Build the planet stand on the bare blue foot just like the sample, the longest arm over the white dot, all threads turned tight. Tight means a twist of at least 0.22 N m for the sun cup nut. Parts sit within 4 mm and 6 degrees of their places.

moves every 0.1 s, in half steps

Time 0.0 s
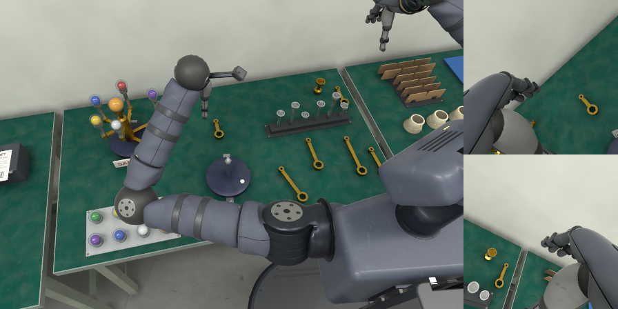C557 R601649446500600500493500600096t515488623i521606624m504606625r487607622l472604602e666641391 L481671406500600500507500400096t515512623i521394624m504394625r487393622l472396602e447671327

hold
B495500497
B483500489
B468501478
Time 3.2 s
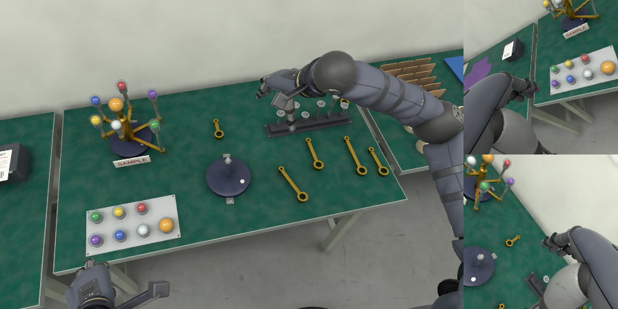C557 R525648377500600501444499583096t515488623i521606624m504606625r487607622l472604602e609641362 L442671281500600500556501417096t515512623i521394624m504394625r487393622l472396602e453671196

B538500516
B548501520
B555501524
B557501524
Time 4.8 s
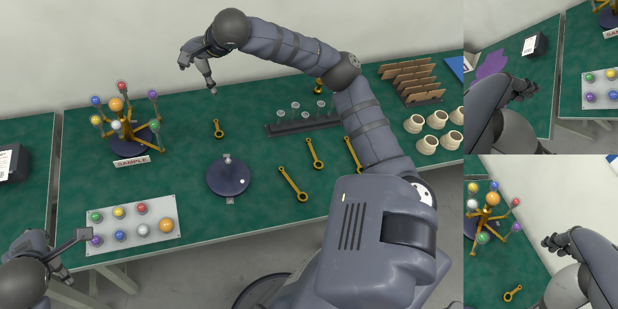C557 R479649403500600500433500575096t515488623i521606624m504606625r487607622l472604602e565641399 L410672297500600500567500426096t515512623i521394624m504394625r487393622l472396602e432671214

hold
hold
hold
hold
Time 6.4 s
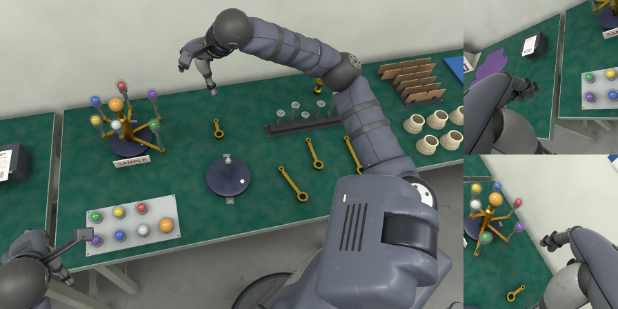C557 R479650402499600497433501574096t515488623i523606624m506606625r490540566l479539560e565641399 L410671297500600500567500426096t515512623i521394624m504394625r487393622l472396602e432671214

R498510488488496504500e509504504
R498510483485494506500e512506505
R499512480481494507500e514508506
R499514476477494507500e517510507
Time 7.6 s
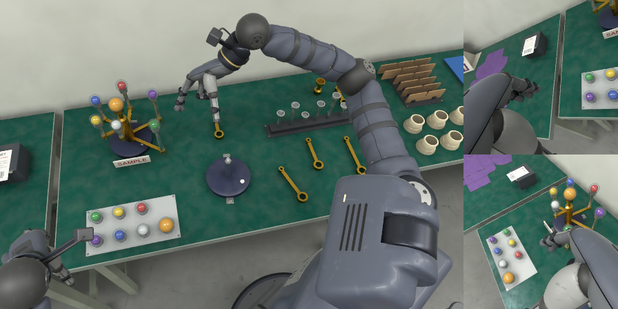C557 R480652377482571431420530551096t515488623i523606624m506606625r490540566l479540560e578650404 L410671297500600500567500426096t515512623i521394624m504394625r487393622l472396602e432671214

R518472457443498512500e533524508
R520464460440500511500e537522506
R521454467436502511500e539524505
R526446475433502510500e540526504
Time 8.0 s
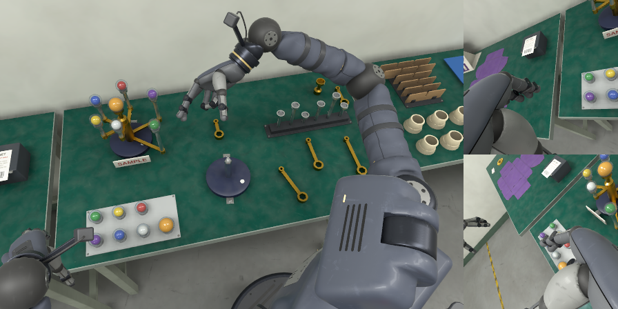C557 R484644368478536409417542537096t515488623i523606624m506606625r490540566l479540560e586655406 L410671297500600500567500426096t515512623i521394624m504394625r487393622l472396602e432671215

R528438485430504509500e542526503
R529434499427506506500e547524500
R531432513423508504500e546522498
R531430529420508501500e546524498
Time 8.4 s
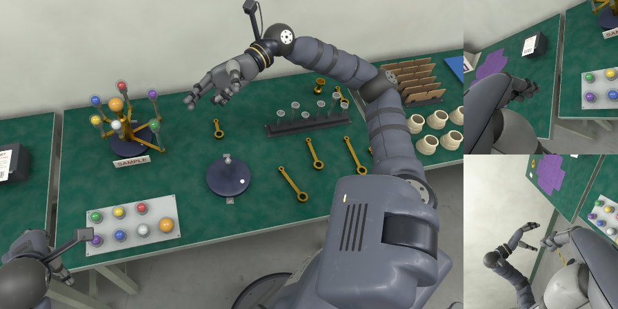C557 R490627368473482406416552514096t515488623i523606624m506606625r490540566l479540560e596660406 L410671297500600500567500426096t515512623i521394624m504394625r487393622l472396602e432671214

R531432543419508499500e547520496
R531436556419510499500e548520493
R531444569418512498500e547520491
R533454582418510493500e551512489
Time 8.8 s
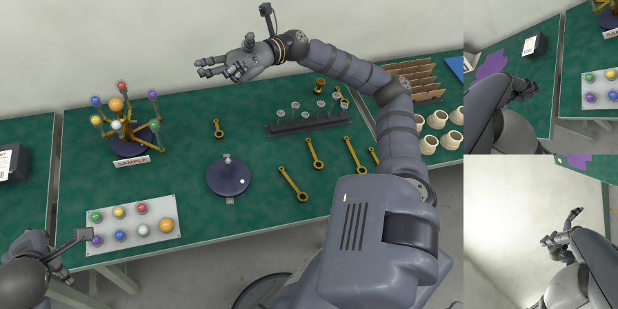C557 R496611381465431437416553487096t515488623i523606624m506606625r490540566l479540560e607665404 L410671297500600500567500425096t515512623i521394624m504394625r487393622l472396602e432670214

R533468591417510491500e552510487
R531484599417510491500e549512486
R530500602416510490500e548510484
R530518602414510486500e547508482
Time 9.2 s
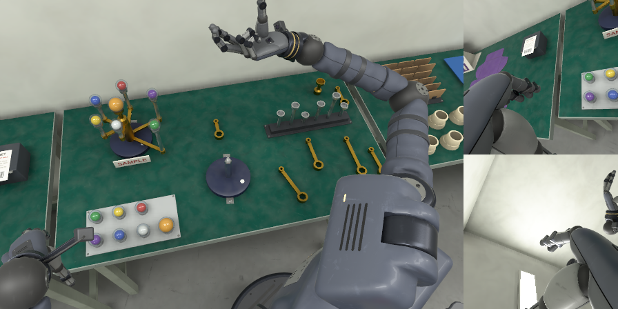C557 R503606405456410493418543462096t515488623i523606624m506606625r490540566l479540560e618667401 L410671297500600500567500426096t515512623i521394624m504394625r487393622l472396602e432671214

R532536596415510483500e548508480
R530554588415508483500e550500479
R531566577417506482500
R531576565417506480500
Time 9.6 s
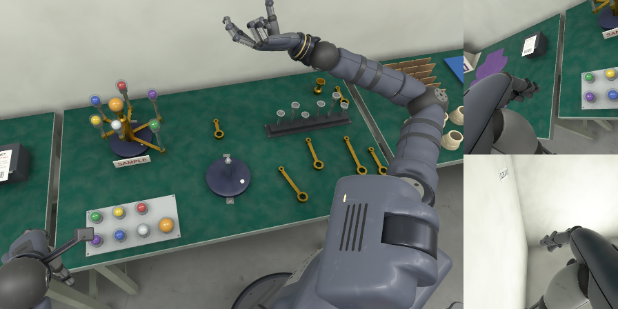C557 R510620429445437555420520444096t515488623i523606624m506606625r490540566l479540560e629667396 L410671297500600500567500426096t515512623i521394624m504394625r487393622l472396602e432671215

R534580552420506481500
R538576539427506481500
R545568531434506482500e540484473
R553562524441508481500e541488470
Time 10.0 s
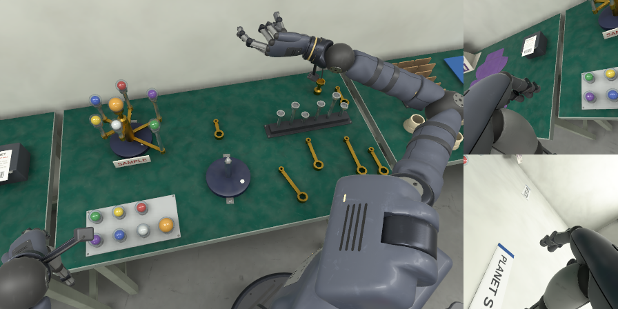C557 R519639438443484580418500442096t515488623i523606624m506606625r490540566l479540560e638665391 L410671297500600500567500425096t515512623i521394624m504394625r487393622l472396602e432671215

R560564521445508477500e542486467
R571564515447508476500
R580568506449508475500
R586574496447506471500
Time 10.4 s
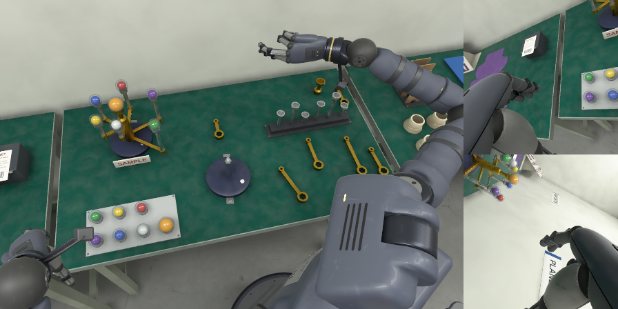C557 R536656441449527582414494449096t515488623i523606624m506606625r490540566l479540560e648661382 L410671297500600500567500425096t515512623i521394624m504394625r487393622l472396602e432670214

R596578484445506468500
R607582472446504465500
R615582461446504465500e539460441
R617574451448504464500e536452439
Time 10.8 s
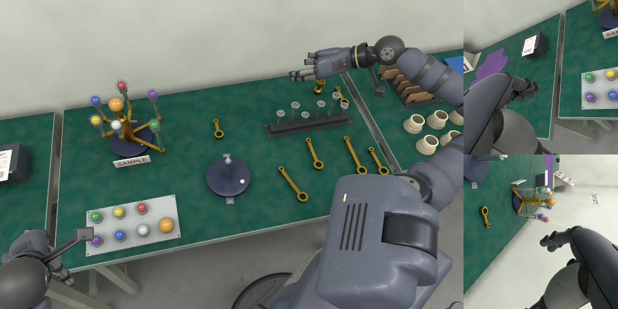C557 R561675433465569563411497454096t515488623i523606624m506606625r490540566l479540560e658654370 L410671297500600500567500426096t515512623i521394624m504394625r487393622l472396602e432671214

R614560446452504464500e529454442
R607546442454504468500e521456449
R601532439456502471500e515456451
R591520437459502474500e508454455
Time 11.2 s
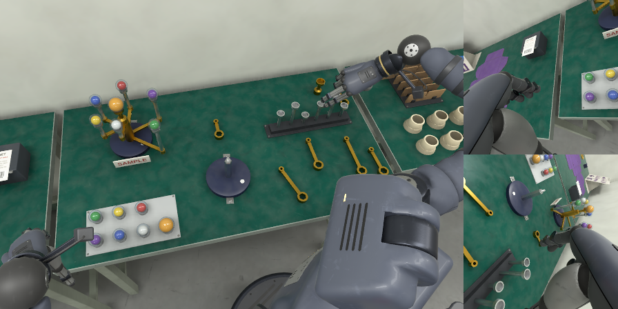C557 R582685420482590539411502455096t515488623i523606624m506606625r490540566l479540560e663644357 L410671297500600500567500425096t515512623i521394624m504394625r487393622l472396602e432670214

R581508438464502478500e505454457
R571496441466500482500e501458463
R561490444469500484500e499460467
R552486448473500487500e496464471
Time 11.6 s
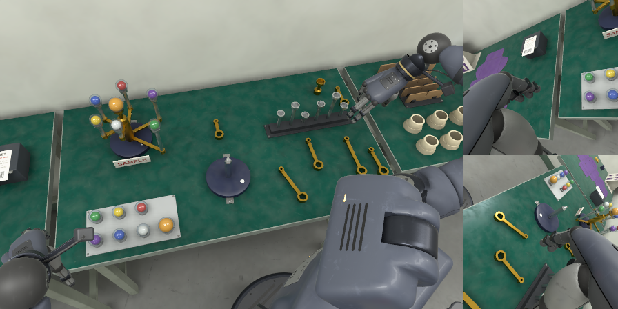C557 R600684404497599512411502455096t515488623i523606624m506606625r490540566l479540560e664634348 L410671297500600500567500425096t515512623i521394624m504394625r487393622l472396602e432670214

R544484455474500489500e494466476
R536482461478500491500e493470479
R529482465482500491500e494476480
R523484470486500494500e494480485
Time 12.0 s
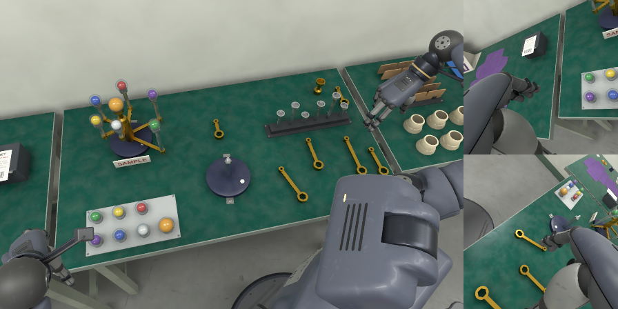C557 R608680395503600497411501455096t515488623i523606624m506606625r490540566l479540560e663628343 L410671297500600500567500426096t515512623i521394624m504394625r487393622l472396602e432671214

R518488477489500497500e494484489
R514490484492500497500e495488491
R509494491495500498500e495492496
R503496496497500499500
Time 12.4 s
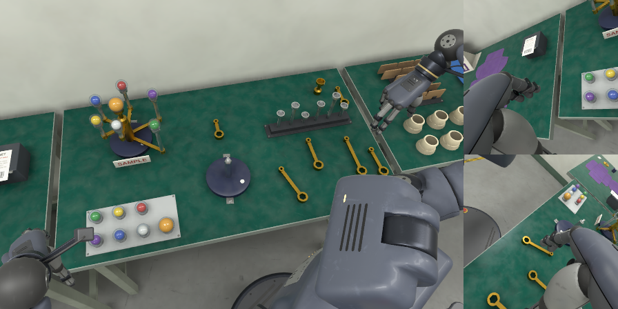C557 R611679391504600491411500455096t515488623i523606624m506606625r490540566l479540560e662625340 L410671297500600500567500426096t515512623i521394624m504394625r487393622l472396602e432671214

hold
hold
hold
R500514500t500508501i500489501m500492500e509518504
R500534500t500512501i500485501m500488500e515534508
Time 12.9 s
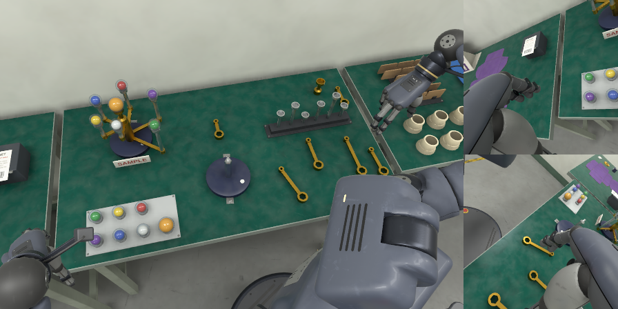C557 R611679391505599491411500455096t515490624i523602625m506604625r490540566l479540560e663626341 L410671297500600500567500425096t515512623i521394624m504394625r487393622l472396602e432671215

R500566500t500513501i501487500m500488500
R500592500t500512500i501489500m500488500
R500606500t500513500i500488500m500488500
R500610500t500512500i500488500m500488500
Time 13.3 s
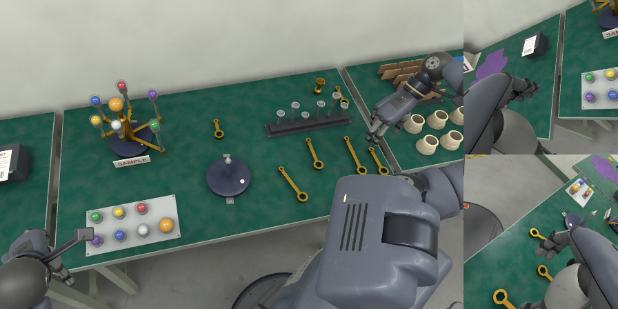C557 R611698391505599491411500455064t515507624i524584625m506587625r490540566l479540560e665633344 L410671297500600500567500425096t515512623i521394624m504394625r487393622l472396602e432671214

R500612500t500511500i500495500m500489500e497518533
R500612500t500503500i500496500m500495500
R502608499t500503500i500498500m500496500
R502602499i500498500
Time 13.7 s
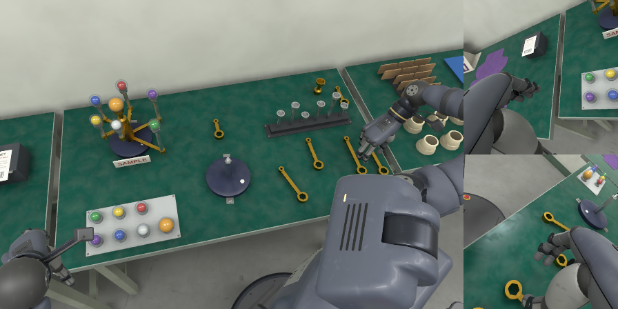C557 R611720391505599490411500455047t515515624i524577625m506578625r490540566l479540560e664638352 L410671297500600500567500426096t515512623i521394624m504394625r487393622l472396602e432670214

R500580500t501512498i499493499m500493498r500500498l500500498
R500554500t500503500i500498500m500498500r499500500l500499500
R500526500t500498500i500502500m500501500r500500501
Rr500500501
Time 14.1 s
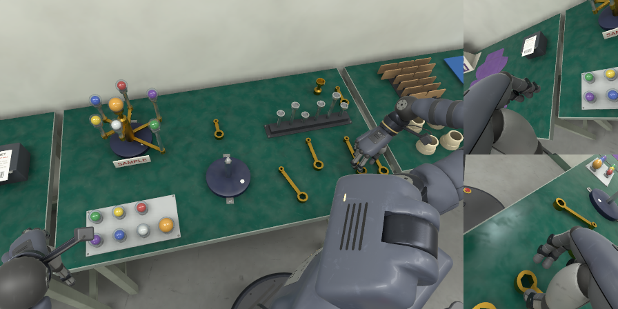C557 R611736391505599491411500455039t515520624i524574625m506574625r490540566l479539560e663642358 L410671297500600500567500426096t515512623i521394624m504394625r487393622l472396602e432670214

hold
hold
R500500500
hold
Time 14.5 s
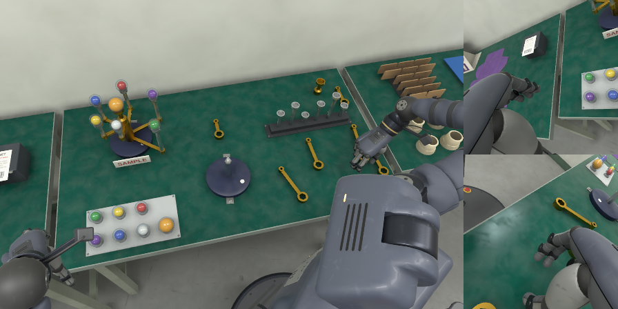C557 R611736391505599491411500455044t515517624i524576625m506576625r490540566l479539560e663642357 L410671297500600500567500426096t515512623i521394624m504394625r487393622l472396602e432670214

R502498504
R507492523499506498500
R516488544499514498500
R520498552500516500500
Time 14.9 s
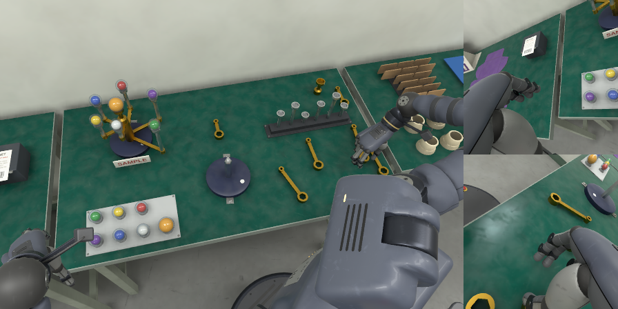C557 R613735396505599490409501459044t515517624i524576625m506576625r490540566l479539560e663643358 L410671297500600500567500425096t515512623i521394624m504394625r487393622l472396602e432670214

R519510549500514500500
R510510528500508500500
hold
R500500500
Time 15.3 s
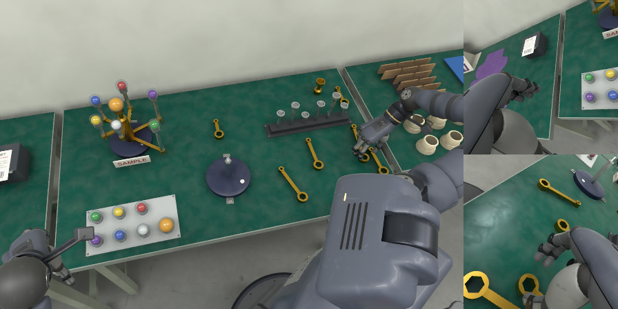C557 R615736403504599490406500465044t515517624i524576625m506576625r490540566l479539560e662645361 L410671297500600500567500425096t515512623i521394624m504394625r487393622l472396602e432670214

hold
hold
hold
R499520503500504500500t500503500i500499500m500499500
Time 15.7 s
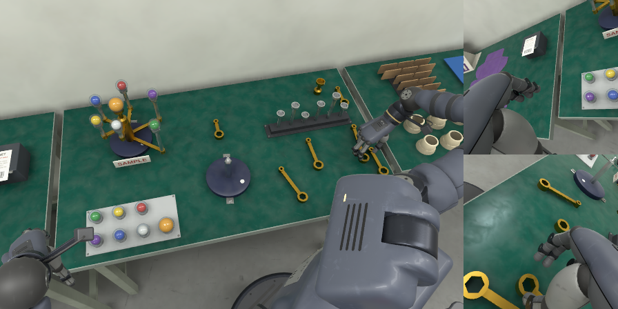C557 R615736403504599490406500465044t515517624i524576625m506576625r490540566l479539560e662645361 L410671297500600500567500426096t515512623i521394624m504394625r487393622l472396602e432670214

R501538506500506500500t500511499i500495500m500496500r500500498l500501498
R500540504t500505500r500500499l500501500
R501532502t500503500i500495500m500496500r500500501
R503518501t500497500i500495500m500496500r500500501
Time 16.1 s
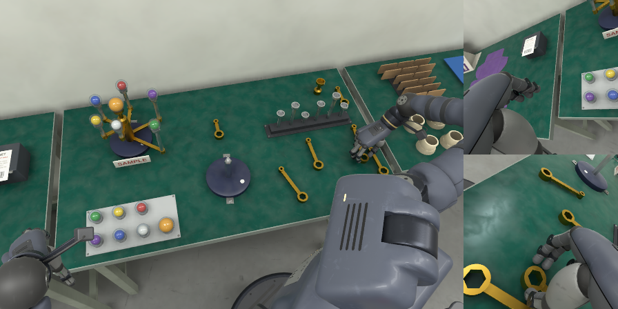C557 R615744404504599490405500468034t515523624i524571625m506572625r490540565l478539559e661649364 L410671297500600500567500425096t515512623i521394624m504394625r487393622l472396602e432670214

R503506501t500498500m500496500
Ri500495500m500496500
Ri500495500m500496500
Ri500495500m500496500
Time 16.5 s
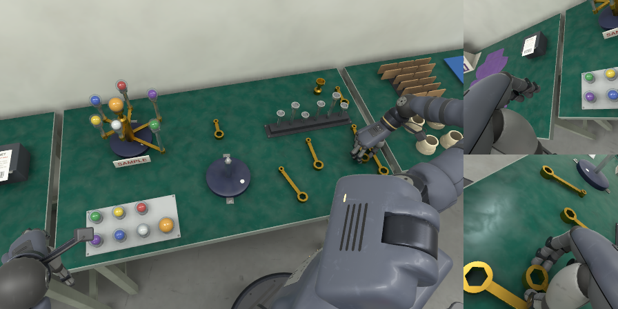C557 R616745404504599490405500468030t515522624i524566625m506568625r490540566l478540560e661649365 L410671297500600500567500426096t515512623i521394624m504394625r487393622l472396602e432670214

Ri500495500m500496500
Ri500501500m500496500
Rm500495500
Rt500503500i500498500m500499500
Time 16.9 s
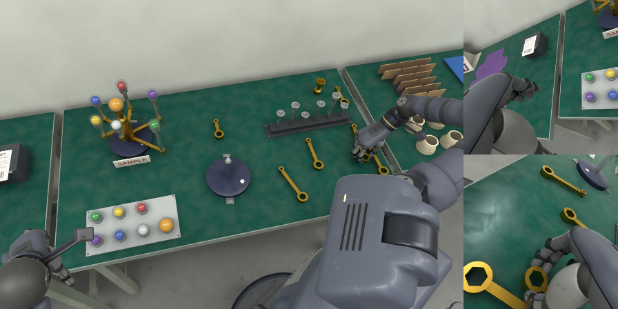C557 R616745404504599490405500468028t515520624i524565626m506563626r490540566l478540560e661649365 L410671297500600500567500426096t515512623i521394624m504394625r487393622l472396602e432670214

Rt501513498i499492498m500496498r500500498l501500498
Rt502520496i498489497m500493496r500500497
Rt502521495i498489497m500492496r500500497l501500497e504510495
Rt502522494i498488496m500491496r500500497e510518488
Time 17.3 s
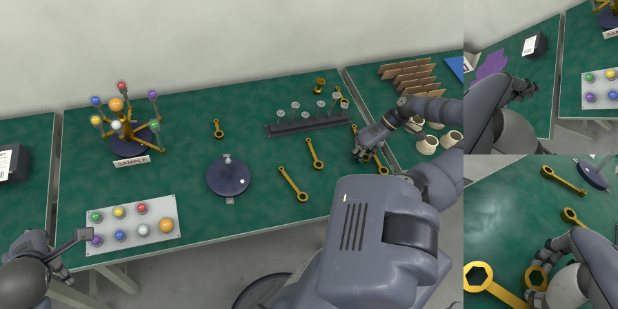C557 R616745404504599490405500468024t515523624i524563626m506562625r490540563l479540557e661650364 L410671297500600500567500426096t515512623i521394624m504394625r487393622l472396602e432670214

Rr500500497l500500498e510520488
Rr500500497l500500498e511520486
Rr500500497l500500498e511524486
Re511526486
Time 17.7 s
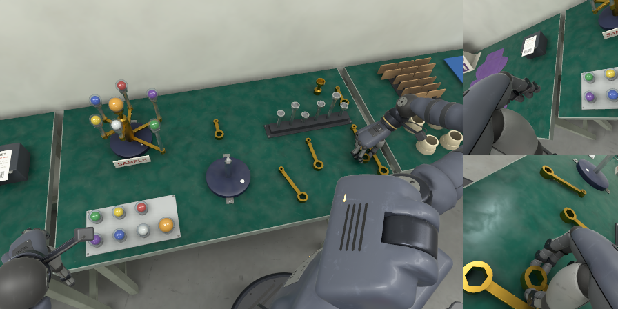C557 R616745404504599490405500468024t515523624i524562626m506562625r490540560l479540555e663655361 L410671297500600500567500425096t515512623i521394624m504394625r487393622l472396602e432671214

Rr500501497l500501498e509522486
Re509524486
Re509528486
Rr499501499l500501498e509528486
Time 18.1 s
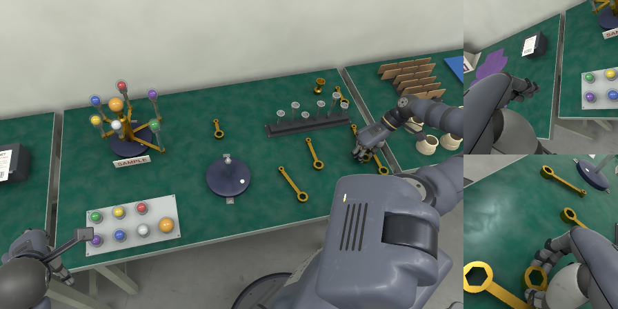C557 R616745404504599490405500468024t515523624i524562626m506562625r490541557l478541553e665660358 L410671297500600500567500425096t515512623i521394624m504394625r487393622l472396602e432670214

Re506530486 Le499506503
Re504532487
R500492500r500501499e504530487
R498466501500502500500e509516478
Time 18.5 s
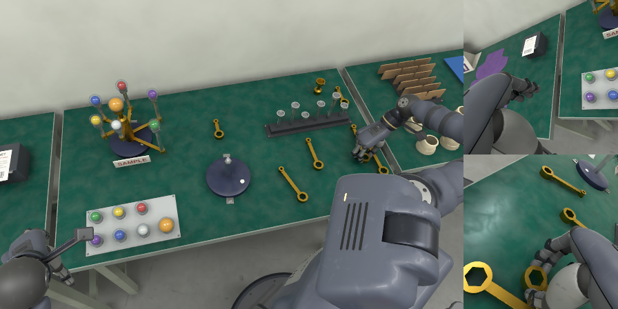C557 R616745404504599490405500468024t515523624i524562626m506562625r490542557l478542551e666667355 L410671297500600500567500426096t515512623i521394624m504394625r487393622l472396602e432671215

R493436504501508502500
R476410515501524502500
R458398524500540500500t502523493i498487495r500501500
R439404534502556499500t502526492i498485495m499489495
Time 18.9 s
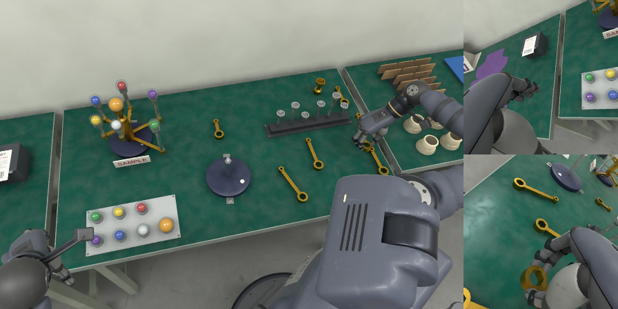C557 R610726407501599490401500485023t515524624i524563626m506562625r490542556l478542551e668667351 L410671297500600500567500426096t515512623i521394624m504394625r487393622l472396602e432671215

R421418539502568499500t503529490i497484494m499488494e500494500
R407432537503572501500t503530490i497483494m499487494e497498511
R400442534503572501500e491494527 Le502496495
R400454525502566499500i497482493e482490543
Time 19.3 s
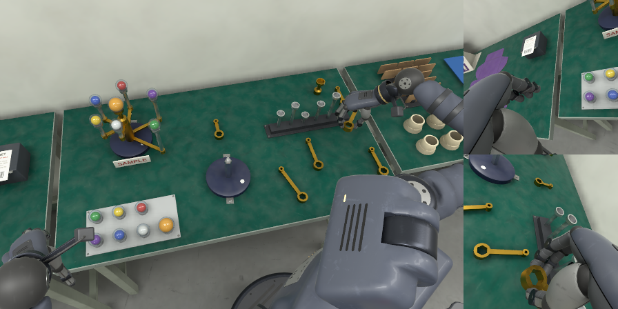C557 R591711415497600492407500537022t514525624i524563626m505561624r490543556l478542551e667665353 L410671297500600500567500425096t515512623i521394624m504394625r487393622l472396602e432671215

R402464519502562499500
R401474513502560499500
R402478506502558499500
R399480500502560499500
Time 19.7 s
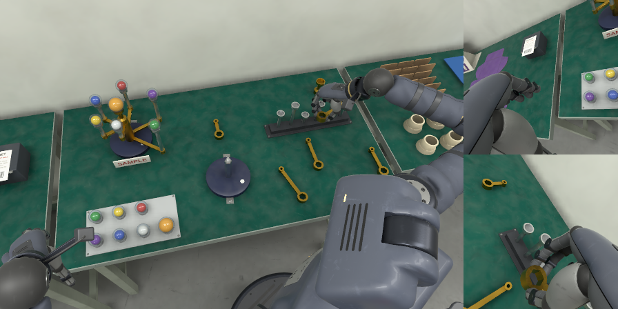C557 R569704419496600495433501574022t514524624i524563625m505561624r490543556l478542551e660662368 L410671297500600500567500425096t515512623i521394624m504394625r487393622l472396602e432670214

R395482493502564499500
R390484487504566498500
R385488478504570498500e345488618
R381492469501572497500
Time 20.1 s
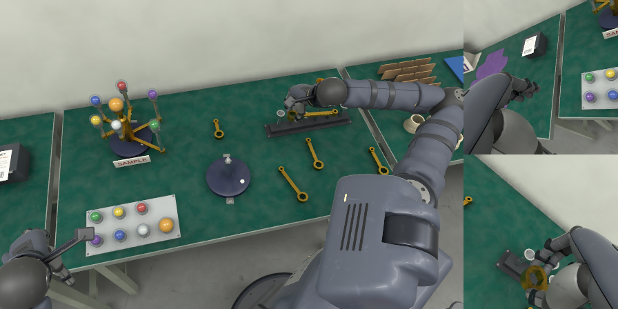C557 R545701416496600499476500597022t514524624i524563625m505561624r490543556l478542551e634660394 L410671297500600500567500426096t515512623i521394624m504394625r487393622l472396602e432670214

R381496458501566497500
R385502447499554498500e311472548
R391506437499534498500e334442518
R397508432501514497500t504530489m501489495e353424495
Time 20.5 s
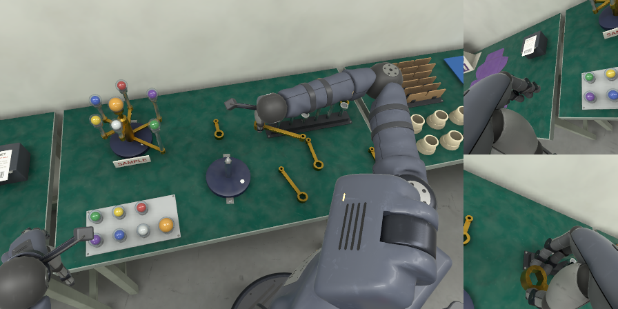C557 R519701405497600500516500599022t514524624i524563625m505561624r490543556l478542551e593653405 L410671297500600500567500426096t515512623i521394624m504394625r487393622l472396602e432670214

R404516423500504500500e367426479
R414524421e379436466
R434536433500500500500e404470471
R456546451e429506480
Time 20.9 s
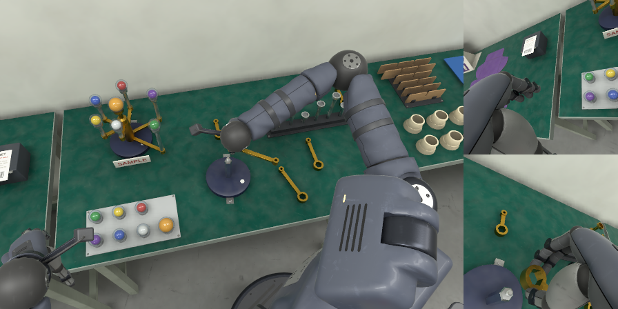C557 R502705390497600501518499598022t515525624i524563626m506561625r490543556l478542551e567641400 L410671297500600500567500426096t515512623i521394624m504394625r487393622l472396602e432670214

R480548474
R495542494498500501500t503526492i497483494m499490496
R500524500t503523493i497485494m499491496r500500499
Rt502520494i497486495m500493497
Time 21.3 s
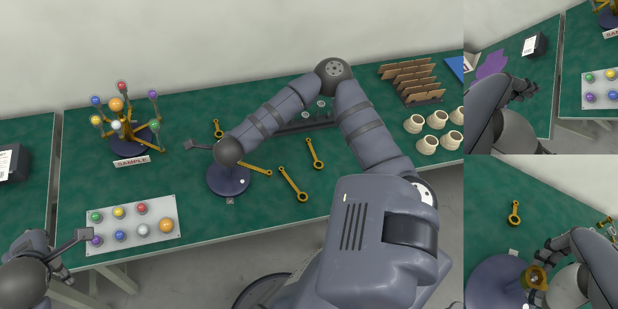C557 R498715385497600501518500598022t515525624i525563626m506561625r490543556l478542551e561645399 L410671297500600500567500425096t515512623i521394624m504394625r487393622l472396602e432670214

hold
hold
hold
hold
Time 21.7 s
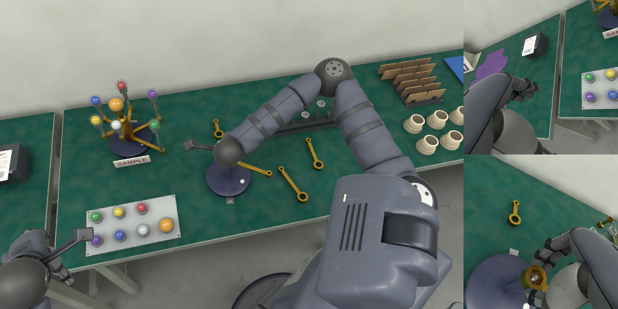C557 R498715385497600501518500598023t515524624i524563625m506561625r490543556l478542551e561645399 L410671297500600500567500425096t515512623i521394624m504394625r487393622l472396602e432670214

R503500501501504497500
R503502501502506495500
R501506502502506495500
R501508502
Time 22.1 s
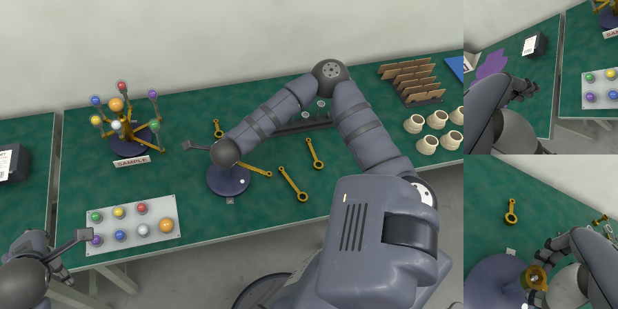C557 R498716386500600502522498598023t515524624i524563625m506561625r490543556l478542551e559646398 L410671297500600500567500426096t515512623i521394624m504394625r487393622l472396602e432670214

R502512499502502499500
R502514499
hold
hold
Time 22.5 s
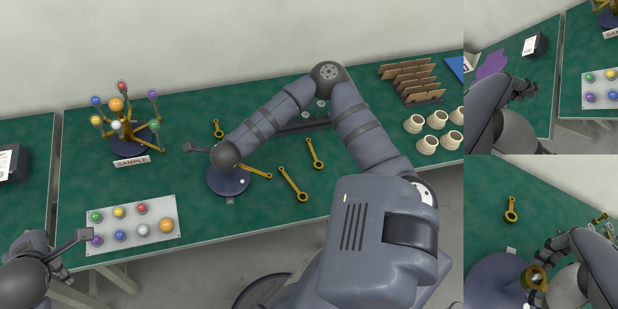C557 R498718386500600503522497597023t515524624i524563625m506561625r490543556l478542551e558647398 L410671297500600500567500426096t515512623i521394624m504394625r487393622l472396602e432670214

R500500500
hold
R500502500
R500518500499500503500
